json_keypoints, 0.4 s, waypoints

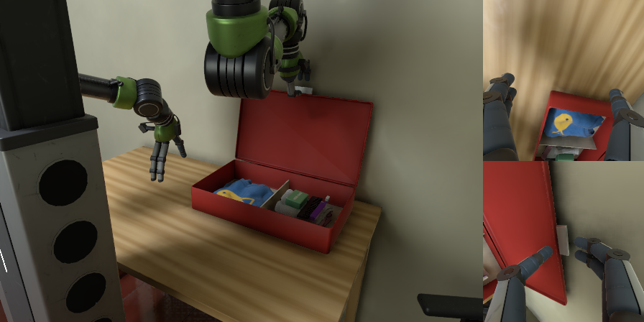R 619 -70 353, 80 9 -59, 59 7 81, 33, tips 0 -25 145, 12 24 147, -12 25 147. L 318 180 122, 7 1 -100, 95 32 7, 126, tips 0 80 143, 12 -79 143, -12 -80 143. Base. Camera -294 -544 527, 74 56 -39, 61 -79 2
{"right": {"points": [522.5, -81.3, 423.5, 603.2, -71.9, 331.3, 634.1, -68.3, 373.8], "thumb": [0.0, -25.3, 145.4], "index": [11.5, 24.3, 146.6], "middle": [-11.5, 24.5, 146.7]}, "left": {"points": [309.4, 179.4, 241.5, 386.9, 203.8, 126.9, 248.9, 157.1, 116.7], "thumb": [0.0, 80.4, 142.6], "index": [11.5, -79.4, 143.5], "middle": [-11.5, -79.6, 143.4]}, "base": [0.0, 0.0, 0.000]}

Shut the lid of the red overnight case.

{"right": {"points": [535.0, -77.9, 414.9, 615.7, -68.4, 322.8, 646.7, -64.9, 365.3], "thumb": [0.0, -25.2, 145.4], "index": [11.5, 24.6, 147.0], "middle": [-11.5, 24.4, 146.9]}, "left": {"points": [309.4, 179.4, 241.5, 386.7, 203.7, 126.9, 249.2, 157.2, 116.7], "thumb": [0.0, 80.6, 142.5], "index": [11.5, -79.9, 143.6], "middle": [-11.5, -80.0, 143.2]}, "base": [0.2, 0.0, 0.000]}
